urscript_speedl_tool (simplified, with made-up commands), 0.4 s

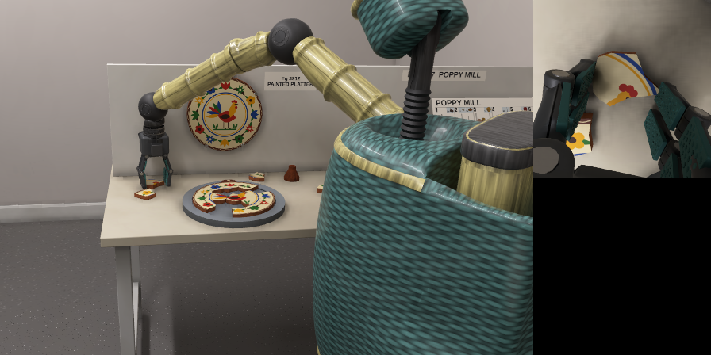R -315 686 1699, 0 100 0, 94 0 35, 61. Base. Camera 711, 1 36 93, 100 -4 0

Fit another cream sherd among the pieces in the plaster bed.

speedl(in_tool([0.001, 0.000, -0.002, 0.00, 0.00, 0.00]), a=5)
rq_move(134)
set_base([0.000, 0.000, 0.000])
